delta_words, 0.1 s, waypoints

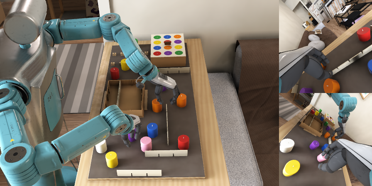R -85 882 852, 1 100 2, 43 -2 90, 26, tips 15 26 125, 24 67 125, 7 68 126. L 51 911 1085, 0 100 0, -100 0 -8, 26, tips 15 -26 124, 24 -67 125, 6 -67 125. Base. Camera 997, -4 62 78, 100 6 0

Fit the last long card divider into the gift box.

R right 15 down 12 near 57 tipnear 1 ccw 13 close 1t500500500i500500501m500500500 L right 0 close 1t500500500i500499500m500500500 B500500500
